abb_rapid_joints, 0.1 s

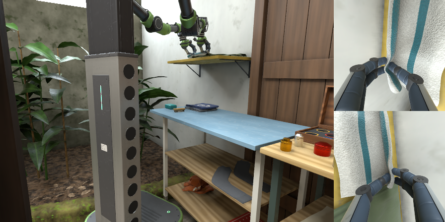R joints -18 46 67 6 -100 30, 811 -12 1257, 77 0 -64, 62 -27 74, 1, tips 0 -4 146, 12 13 147, -12 16 147. L joints -2 60 42 5 -96 -22, 876 147 1257, 67 -33 -67, -62 25 -74, 1, tips 0 5 147, 12 -13 146, -12 -13 146. Torso joints 840. Base. Camera -712 -794 1073, 78 60 -18, 61 -79 0
T_ROB_R: MoveAbsJ [-17.5,46.4,67.4,6.3,-100.0,30.1], vmax, fine, tool0;
T_ROB_R: g_MoveTo 1.2;
T_ROB_R: Set_thumb [0.0,-3.9,146.1];
T_ROB_R: Set_index [11.5,13.2,147.1];
T_ROB_R: Set_middle [-11.5,15.5,146.6];
T_ROB_L: MoveAbsJ [-1.6,59.8,42.5,4.9,-95.5,-21.8], vmax, fine, tool0;
T_ROB_L: g_MoveTo 1.1;
T_ROB_L: Set_thumb [0.0,5.1,146.6];
T_ROB_L: Set_index [11.5,-13.0,146.2];
T_ROB_L: Set_middle [-11.5,-13.2,145.9];
Set_torso [840.4];
Set_base [0.0,0.0,0.0];

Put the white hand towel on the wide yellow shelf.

T_ROB_R: MoveAbsJ [-17.2,46.8,64.6,5.6,-97.1,29.8], vmax, fine, tool0;
T_ROB_R: g_MoveTo 0.0;
T_ROB_R: Set_thumb [0.0,23.1,128.8];
T_ROB_R: Set_index [11.5,-9.1,136.7];
T_ROB_R: Set_middle [-11.5,-6.1,137.3];
T_ROB_L: MoveAbsJ [-1.8,62.0,35.9,5.0,-90.6,-22.5], vmax, fine, tool0;
T_ROB_L: g_MoveTo 0.0;
T_ROB_L: Set_thumb [0.0,-22.4,129.5];
T_ROB_L: Set_index [11.5,6.3,138.0];
T_ROB_L: Set_middle [-11.5,5.7,137.3];
